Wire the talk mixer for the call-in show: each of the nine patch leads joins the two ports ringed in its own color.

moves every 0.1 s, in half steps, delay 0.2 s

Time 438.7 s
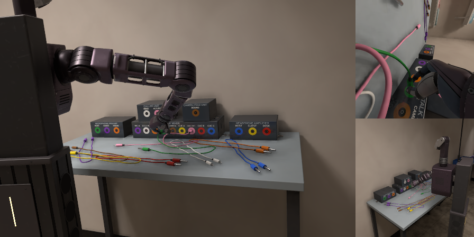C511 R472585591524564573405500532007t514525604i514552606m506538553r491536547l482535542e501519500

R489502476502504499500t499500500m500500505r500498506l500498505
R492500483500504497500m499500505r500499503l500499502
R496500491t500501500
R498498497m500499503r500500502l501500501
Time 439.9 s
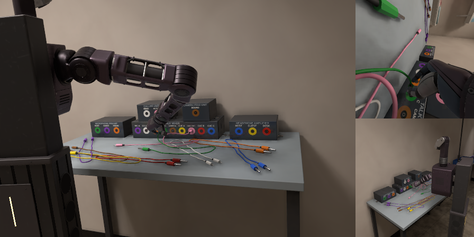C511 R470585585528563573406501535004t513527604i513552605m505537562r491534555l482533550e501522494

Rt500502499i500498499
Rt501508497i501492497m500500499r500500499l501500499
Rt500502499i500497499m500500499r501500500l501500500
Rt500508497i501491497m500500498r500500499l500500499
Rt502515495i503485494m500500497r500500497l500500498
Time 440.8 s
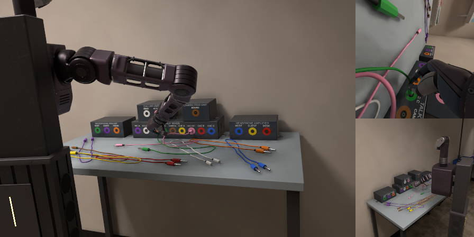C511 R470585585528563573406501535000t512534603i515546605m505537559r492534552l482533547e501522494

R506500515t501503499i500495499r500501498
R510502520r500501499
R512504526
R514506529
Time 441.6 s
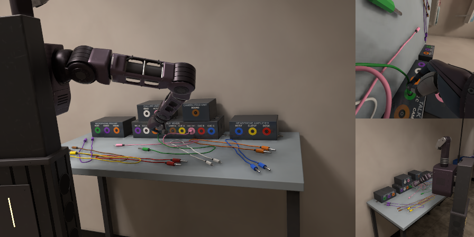C511 R471584588527563573406500535000t517533603i514545604m505537557r492534551l483534546e501520498

Rt493502500i501495498m500500501r500500501l500500501
R510516530t491492502i500503499m500500504r500500502l500499503
R506516525t491485503i499509500r500499505
R503516520t490483503i499510500m500501503
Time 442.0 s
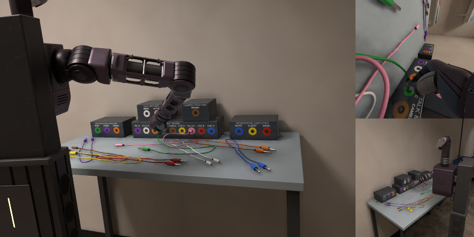C511 R472584589527563573406500535000t522536601i513548605m505537558r492535551l482534546e501519499

R500514513t488482504i499510500m500500502r500499503l500500501
R499510508t487481504i500504500l500500501
R499508506t487480504i500501500l500500501
R495500496t498496501m500500501l500500501
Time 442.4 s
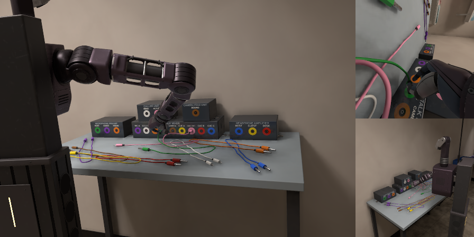C511 R472586590528563572407501536014t512521604i513559605m505537561r492534555l482533548e501521498

Rt503504500i500499500l500500501
Rt505507500
R497500500
hold
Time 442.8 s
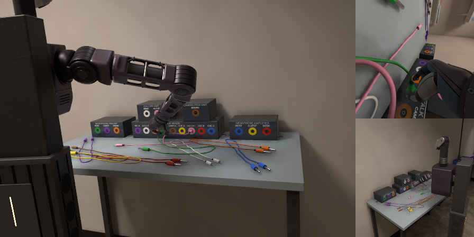C511 R471586589528563573406500535016t511519605i513558605m505537562r492534555l482533550e501522497

hold
hold
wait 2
R497498492
R493498488
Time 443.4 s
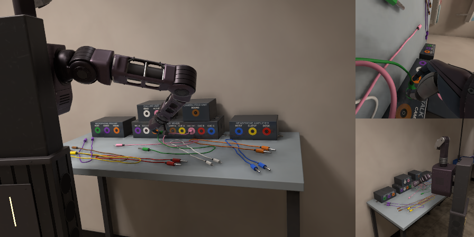C511 R471586589528563573407500535014t513521605i513558605m505537562r492534555l482533550e500522497

R493498488
R494498492
hold
hold
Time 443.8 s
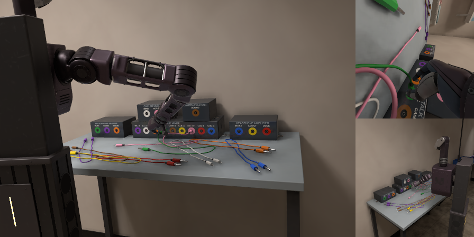C511 R471586587528563573407500536014t513521605i513558605m505537562r492534555l482533550e501522495

hold
Rt500505500i500496500
R497500500
Ri500496500
Rt500505500i500496500
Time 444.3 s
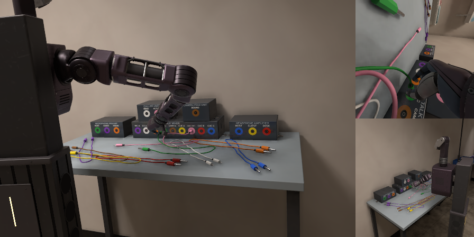C511 R471586587528563573407500536009t513524605i513556605m505537562r492534555l482533550e501522495

Rt500505500i500496500
Rt500505500i500496500
Ri501496500
Rt500502499i500499500
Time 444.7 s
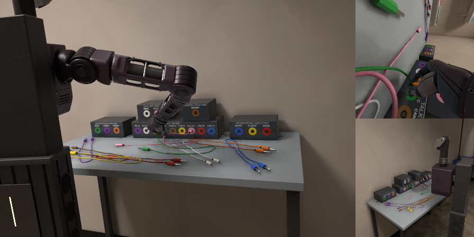C511 R471586586528563573407500536002t513529605i513551605m505537562r492534555l482533550e501522494

Rt501506497i501496498m500500499
Rt501508497i501495498m500500497r500500498l501500498
R500500503t500507498
R502500506t500507498i500495498m500500497r500500497
R503500510m500500497l500500498
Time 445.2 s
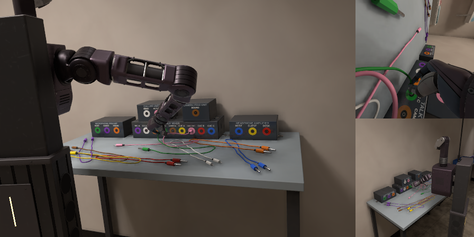C511 R471586587528563573406500535000t513533604i514548604m505537559r492534554l482533548e501522495

R506500518t500508498i501493498r500500498
R510498523500500500500t500510497i501492498m500500497r500500498l500500498
R513500528t500511496i502491497r500500498l501501498
R517502532t500512495i502490496m500500498r500500498
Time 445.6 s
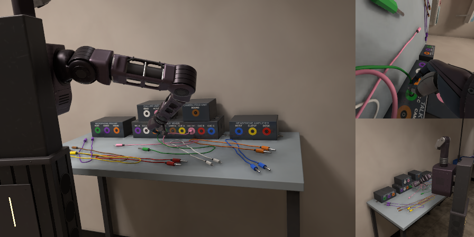C511 R471585587527563573406500535000t515533604i514547604m506537557r492534551l482533546e501521496

R514504532t500514494i502488495m500500498r500501498l500501498
R513504528t500515494i501487495
R514504525i501486494
Rt500516493i501485493r499501499l500501499
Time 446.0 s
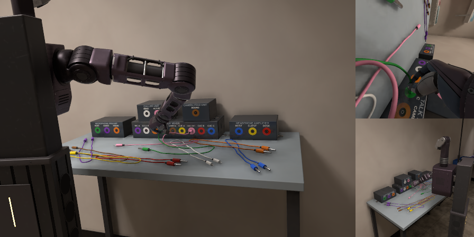C511 R472585590526563573406500534000t515533603i515547604m506537554r492534549l482534544e501520499

hold
hold
Ri502485494m500501499r500501499
hold
